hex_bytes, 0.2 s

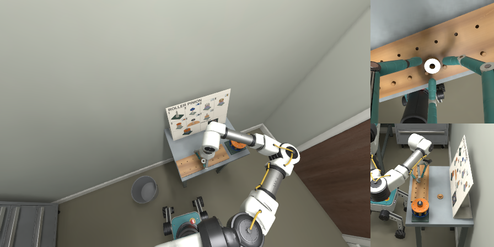R 115 881 257, 0 100 0, 88 0 -48, 43, tips 0 -28 200, 24 14 200, -24 14 200. Base. Camera 1724, 0 86 52, 100 0 0

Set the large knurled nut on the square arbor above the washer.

7FE803879800800800C09800800800800800800800800800800800800
